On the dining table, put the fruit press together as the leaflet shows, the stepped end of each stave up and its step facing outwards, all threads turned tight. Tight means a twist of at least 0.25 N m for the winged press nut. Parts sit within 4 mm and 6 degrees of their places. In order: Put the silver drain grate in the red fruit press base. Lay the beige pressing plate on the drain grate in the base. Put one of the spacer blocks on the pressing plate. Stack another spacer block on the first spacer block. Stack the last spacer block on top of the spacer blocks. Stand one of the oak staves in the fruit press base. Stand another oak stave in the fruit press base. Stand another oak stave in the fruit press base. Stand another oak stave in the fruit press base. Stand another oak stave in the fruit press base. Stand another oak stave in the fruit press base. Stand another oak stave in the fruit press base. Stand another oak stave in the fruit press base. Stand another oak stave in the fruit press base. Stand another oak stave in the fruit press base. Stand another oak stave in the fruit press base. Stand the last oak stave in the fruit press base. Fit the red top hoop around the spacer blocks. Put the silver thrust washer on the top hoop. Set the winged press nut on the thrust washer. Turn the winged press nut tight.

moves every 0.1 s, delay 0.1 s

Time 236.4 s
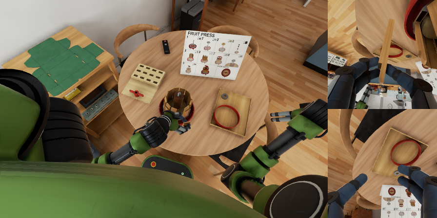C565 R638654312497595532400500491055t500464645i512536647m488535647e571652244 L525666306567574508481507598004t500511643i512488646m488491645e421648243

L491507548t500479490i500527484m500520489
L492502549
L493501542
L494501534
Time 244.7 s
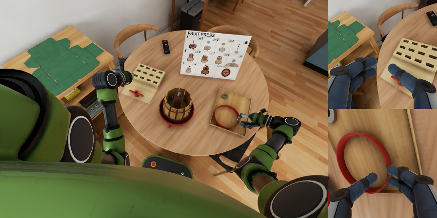C565 R620708325467591524573541446017t500482646i512516646m488517646e584647250 L440654375471566569596525516020t500519646i512481647m488482647e450654259

L468500494492475479500
L472499496493478481500
L477499498494482484500
L485498499496489490500
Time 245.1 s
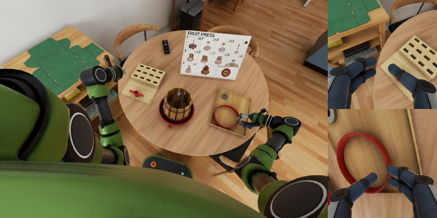C565 R620708325467591524574541446017t500482646i512516646m488517646e584647250 L430654373471579554591505541020t500519646i512481647m488482647e449654265

L492499500
hold
hold
hold
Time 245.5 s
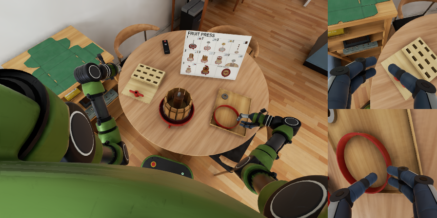C565 R620708325467591524574541446017t500482646i512516646m488517646e584647250 L427654373473582550588500547020t500519646i512481647m488482647e448654267

R500504499
R501509499
R501513499
R501514500
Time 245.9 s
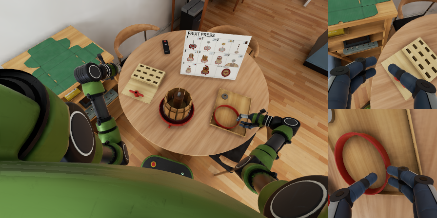C565 R620710325467591524574541446017t500482646i512516646m488517646e584647250 L427654374473582550588500547020t500519646i512481647m488482647e448654267

R501513500
R500512500
R499508499
hold
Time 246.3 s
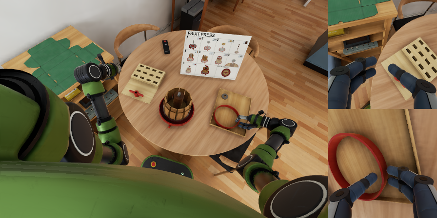C565 R620715325467591524573541446017t500482646i512516646m488517646e586646252 L427654374473582550588500547020t500519646i512481647m488482647e448654267

hold
hold
R500500499t500504500i500496500m500497500
Rt500505500m500496500
Rt500505500i500496500
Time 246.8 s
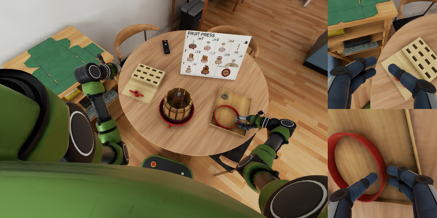C565 R620715325467591524574541446016t500483646i512516646m488517646e586646252 L427654374473582550588500547020t500519646i512481647m488482647e448654267

Rt500505500i500495500m500496500
Rt500505500m500496500
Rt500505500i500495500m500496500
Ri500495500m500496500
